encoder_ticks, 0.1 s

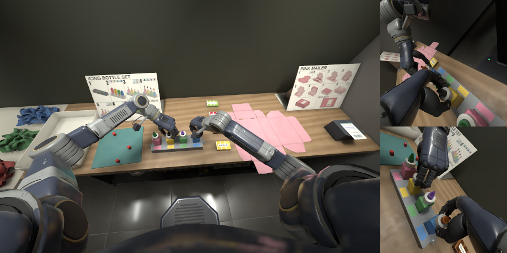R joints 47 42 -88 101 32 -65 19, 474 -67 116, -1 1 -100, 85 52 -1, 27, tips 17 25 124, 24 67 125, 6 67 125, -10 42 56, -22 42 51. L joints 35 64 -88 71 101 -73 -79, 472 83 116, 1 0 -100, 31 95 0, 27, tips 14 -25 124, 24 -68 126, 6 -67 125, -10 -42 57, -22 -41 51. Torso joints 719. Base. Camera 106 -5 710, 57 -4 -82, -7 -100 0
2583,2530,1051,3202,2414,1310,2267,27,17,25,124,24,67,125,6,67,125,-10,42,56,-22,42,51,2447,2776,1051,2859,3194,1215,1154,27,14,-25,124,24,-68,126,6,-67,125,-10,-42,57,-22,-41,51,719,0,0,2048

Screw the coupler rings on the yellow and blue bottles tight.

2583,2532,1053,3203,2417,1308,2265,13,16,43,120,22,59,124,6,60,122,-11,42,56,-22,42,51,2449,2776,1051,2862,3193,1216,1157,12,17,-41,120,22,-58,123,5,-59,122,-10,-44,56,-22,-42,50,719,0,0,2048
